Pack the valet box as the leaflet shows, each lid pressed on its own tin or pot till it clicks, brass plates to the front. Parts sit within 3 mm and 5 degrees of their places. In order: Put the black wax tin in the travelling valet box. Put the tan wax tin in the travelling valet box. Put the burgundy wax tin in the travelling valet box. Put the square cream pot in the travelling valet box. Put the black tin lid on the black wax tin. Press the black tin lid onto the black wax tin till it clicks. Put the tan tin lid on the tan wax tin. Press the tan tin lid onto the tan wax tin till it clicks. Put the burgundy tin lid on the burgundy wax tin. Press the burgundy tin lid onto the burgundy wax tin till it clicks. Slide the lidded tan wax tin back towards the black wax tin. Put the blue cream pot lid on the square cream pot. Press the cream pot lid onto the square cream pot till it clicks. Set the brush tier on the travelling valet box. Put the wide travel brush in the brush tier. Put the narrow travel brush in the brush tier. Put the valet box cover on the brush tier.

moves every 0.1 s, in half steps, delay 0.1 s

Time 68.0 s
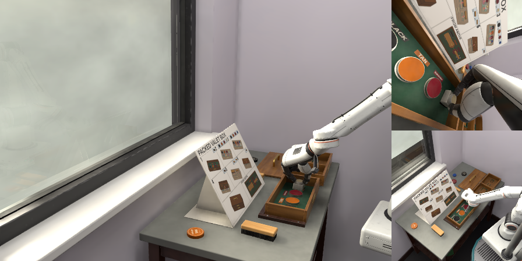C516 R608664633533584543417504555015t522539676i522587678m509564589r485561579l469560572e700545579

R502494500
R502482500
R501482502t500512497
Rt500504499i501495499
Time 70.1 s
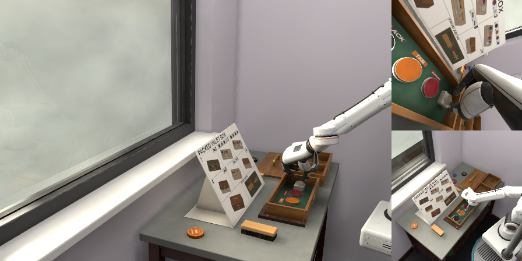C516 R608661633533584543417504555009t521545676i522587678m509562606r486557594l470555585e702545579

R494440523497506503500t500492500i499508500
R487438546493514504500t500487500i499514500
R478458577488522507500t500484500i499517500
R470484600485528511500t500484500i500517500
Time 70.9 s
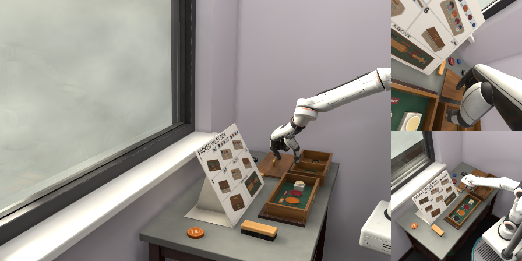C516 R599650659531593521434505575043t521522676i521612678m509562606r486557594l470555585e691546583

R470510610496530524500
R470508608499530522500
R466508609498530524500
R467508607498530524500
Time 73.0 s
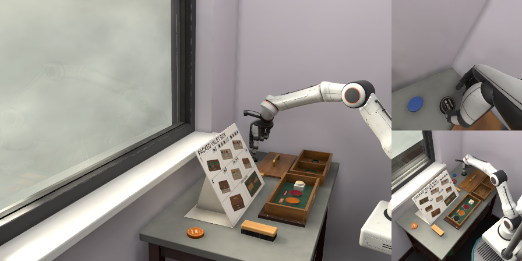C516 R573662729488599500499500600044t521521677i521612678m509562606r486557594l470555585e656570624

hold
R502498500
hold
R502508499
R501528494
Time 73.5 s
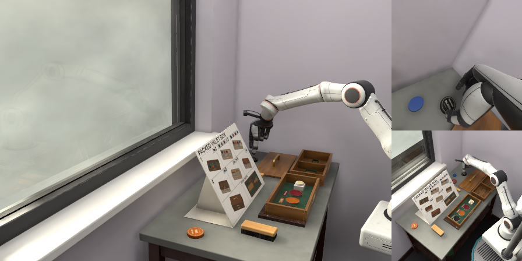C516 R572662729488599500499500600044t521521677i521612678m509562606r486557594l470555585e655570624

R500542492
R501540494
R501532496
R502528499
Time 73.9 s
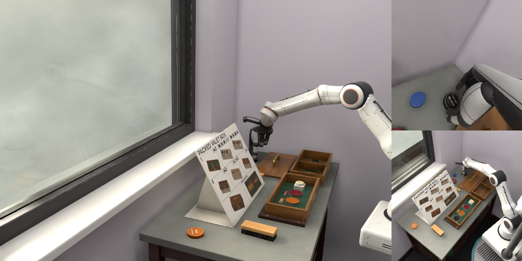C516 R572670728488599500499500600044t521521677i521612678m509562606r486557594l470555585e654571624

R502522499
R502510500
hold
hold
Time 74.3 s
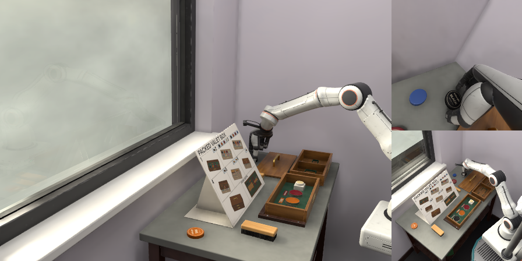C516 R572674728488599499498500600044t521521676i521612678m509562606r486557594l470555585e654573625

Rt500504500i500498500
Rt500507500i500495500
Ri500495500
Ri500495500
Rt500505500i500495500
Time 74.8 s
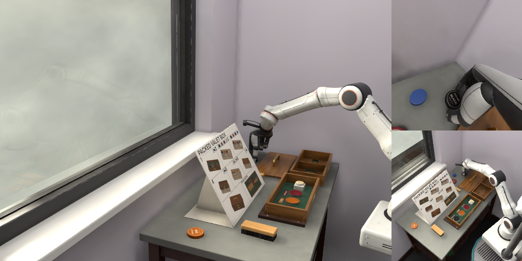C516 R572674727488599499499501600039t521524677i521608678m509562606r486557594l470555585e654573625

Rt500505500i500495500
Rt500505500i500495500
Rt500502500i500499500
Rt500505499i500496499m500500498r500500498l501500498
Rt501507499i501494499m500499495r500500496l501501496
Ri500494499r500500496
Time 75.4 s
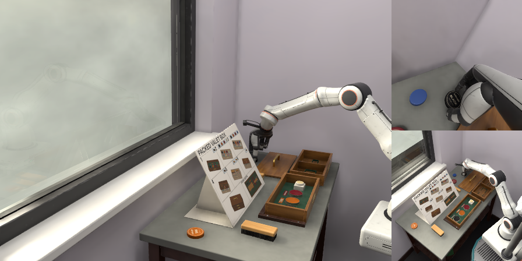C516 R572674727488599499499501600035t521526677i522603678m509562605r486557594l470555584e653573625

Rm500500495r500500496l501501496
Rm500500495r500500496l500501497
Rr500500496l500501497
Rt500507499m500500496r499501496l500501497
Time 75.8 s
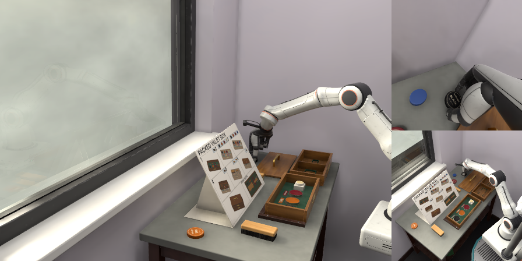C516 R572674727488599499499501600034t521526677i521602678m509561598r486557588l470557579e654573625

R502500499
R501486494m500502498r499501498l500501498
R503468488r500502498
R505448468502498500500t500506500r500502499
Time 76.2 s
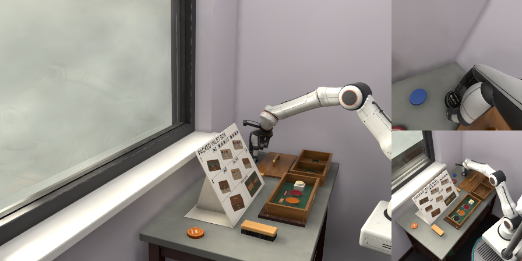C516 R572674727488599499499501600034t521527676i521602678m509562594r486558584l469558576e654572625

R509442445l501499500
R511448420500496500500i501496499m500500501l501499501
R512460404
R514472396499496498500r500500501
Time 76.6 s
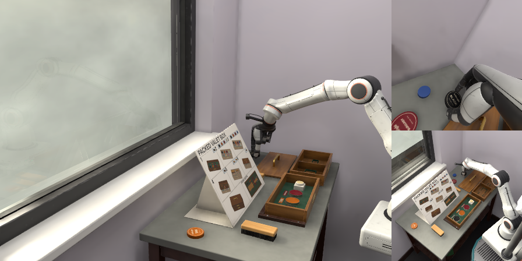C516 R574663716487599500497499600034t521527677i521603678m509563594r486559583l470558576e659563616

R515478395499494498500t500505499
R516482391496494499500
R517482391496494499500
R517486391497492497500
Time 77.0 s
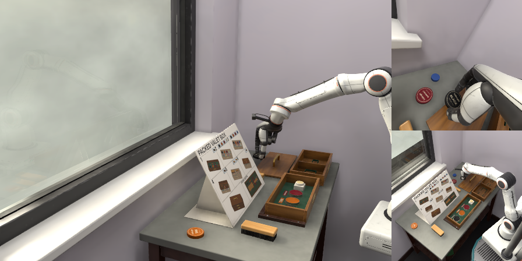C516 R576657694487599500493499600034t521527677i522603678m509563595r486559584l470557576e668554603

R519488394497492497500
R519488394496490499500
R519488392496490499500
R519490392496488499500
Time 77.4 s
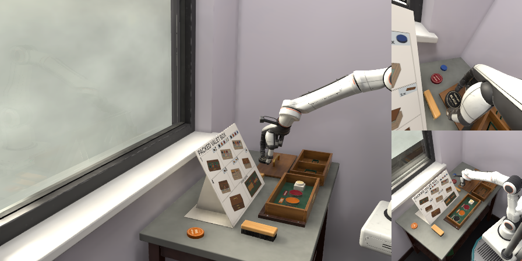C516 R579654671487599500488499599034t521527677i522603678m509563595r486559584l470557576e679548591

R520492390496488499500
R519494392496488499500
R517494391497486497500
R515498393497486497500
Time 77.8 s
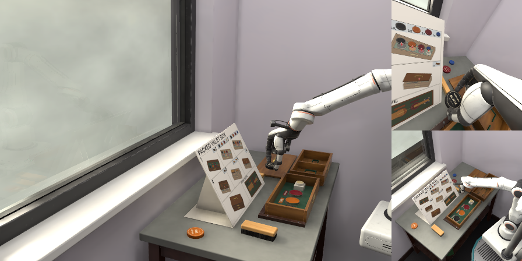C516 R583652647487599499479498598034t521527677i522603678m509563595r486559584l470557576e691546582

R514500390496484499500
R511502392496482499500
R509504391496480499500
R505508392497480497500
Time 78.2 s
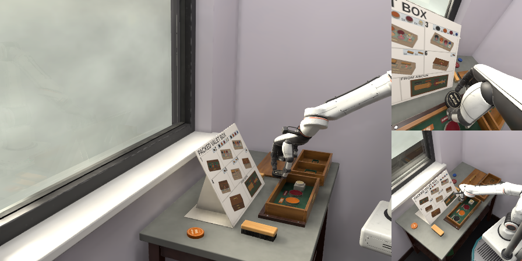C516 R586652624488599498468498595034t521527677i522603678m509563595r486559584l470557576e702545579

R503510390497478497500
R499514391494476499500
R500518395494476499500
R500522405496480499500
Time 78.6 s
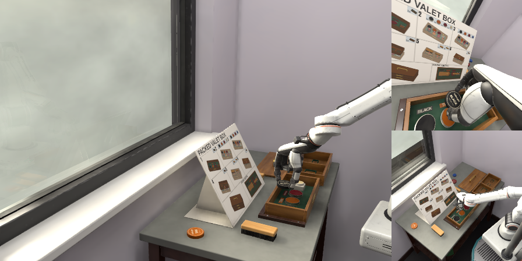C516 R586654601489599497454498589034t521527677i522603678m509563595r486559584l470557576e706546580

R500528422496482499500
R498532446496486499500
R499532469
R501522486496496499500
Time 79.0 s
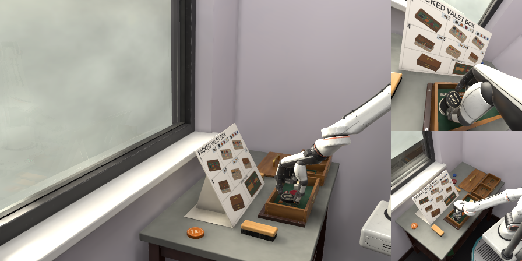C516 R585660584490599495443498582034t521527677i522603678m509563595r486559584l470557576e704546580

hold
hold
Rt501505500
hold
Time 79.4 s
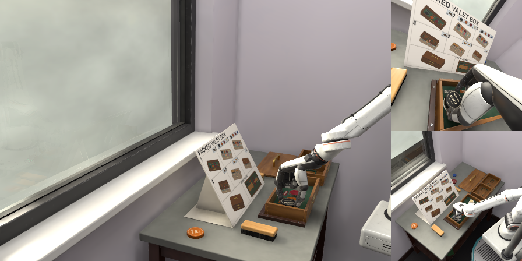C516 R586662582490599494442500581034t521527677i522603678m509563595r486559584l470557576e702545580

hold
hold
R501500502
hold
hold
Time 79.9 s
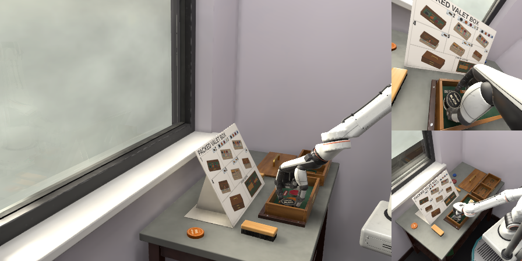C516 R586662582490599493442500581034t521527677i522603678m509563595r486559584l470557576e702545580

hold
R501504502
R501508502498500500500
R501512502
R501512502
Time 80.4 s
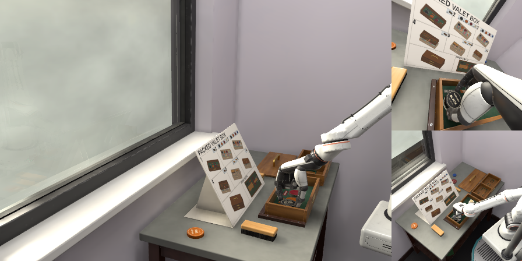C516 R586664582491599493442500581034t521527677i522603678m509563595r486559584l470557576e702545580

R501514502
R501514502
R502512500
R502510500
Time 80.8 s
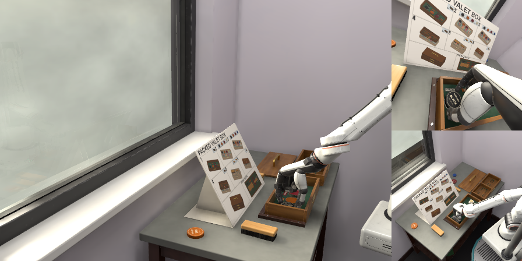C516 R586667582491599492442501581034t521527677i522603678m509563595r486559584l470557576e700545580

R502506500
hold
hold
Rt501504499i500496500
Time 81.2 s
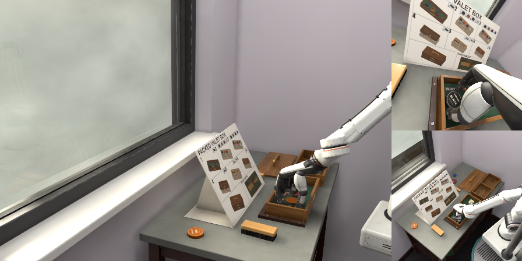C516 R586668582491599492442501581034t521527677i522603678m509563595r486559584l470557576e699545579

Rt500502500i500498500
Rt500499500i500500499
Ri500501499
Rt500498500i500502500
